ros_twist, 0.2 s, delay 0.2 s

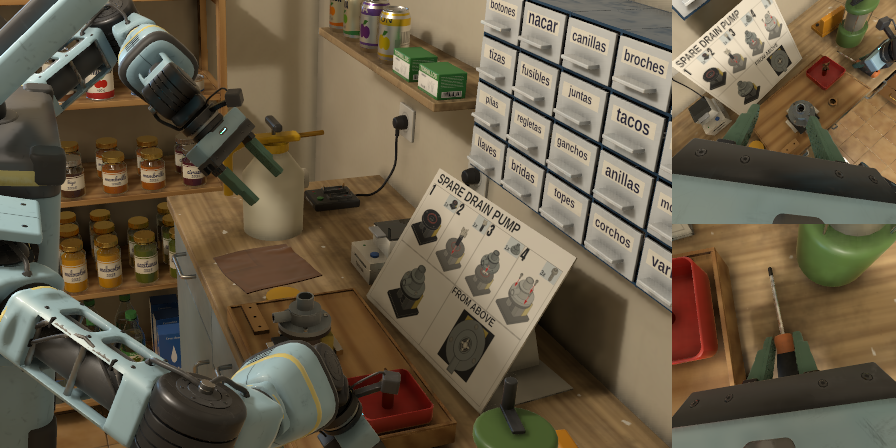R 498 -333 37, 53 -9 -84, 0 -99 11, 26. L 424 62 336, 64 -34 -69, -71 -61 -35, 66. Base. Camera 79 -1225 877, 32 85 -42, 94 -33 3

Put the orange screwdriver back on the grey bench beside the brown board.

right_twist: {linear: {x: -0.002, y: 0.003, z: -0.020}, angular: {x: 0.00, y: 0.00, z: 0.00}}
right_gripper: {position: 0.000}
left_twist: {linear: {x: 0.000, y: 0.000, z: 0.000}, angular: {x: 0.00, y: 0.00, z: 0.00}}
left_gripper: {position: 0.066}
cmd_vel: {linear: {x: 0.000, y: 0.000}, angular: {z: 0.00}}
